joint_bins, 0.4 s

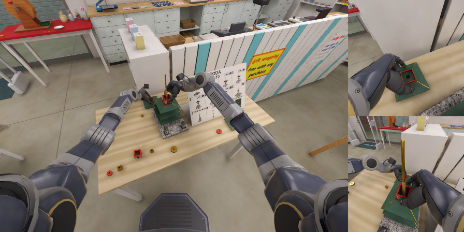R joints 14 58 -53 60 71 -56 12, 623 46 189, -21 55 -81, 91 40 4, 23, tips 15 20 124, 15 71 125, 6 45 63, -10 43 56, -22 41 51. L joints 12 58 -40 22 52 -30 19, 759 182 35, 16 -47 -87, -95 -33 0, 41, tips 15 -9 124, 15 -86 125, 6 -43 74, -10 -40 66, -21 -39 59. Torso joints 565. Base. Camera 110 1 679, 61 1 -79, 1 -100 0

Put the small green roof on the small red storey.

128 128 125 130 121 129 130 21 128 128 128 128 128 128 128 128 128 128 128 128 128 128 128 126 129 130 123 131 131 123 108 128 131 128 128 125 128 128 127 128 128 128 128 128 128 129 128 128 128 128
